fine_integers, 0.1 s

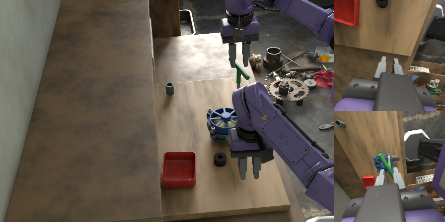R 410 -111 246, 0 0 -100, -100 -5 0, 24. L 415 201 131, 0 0 -100, -100 -6 0, 21. Base. Camera 538 1027 982, 6 -78 -62, -100 -1 -7
41018,-11147,24557,22763,-21641,-65,2415,41530,20079,13147,-22793,21571,-13,2087,0,0,0

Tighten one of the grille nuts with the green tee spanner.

41033,-11140,22345,25706,-18035,-64,2415,41579,20082,13125,-22795,21572,-6,2087,-22,3,0
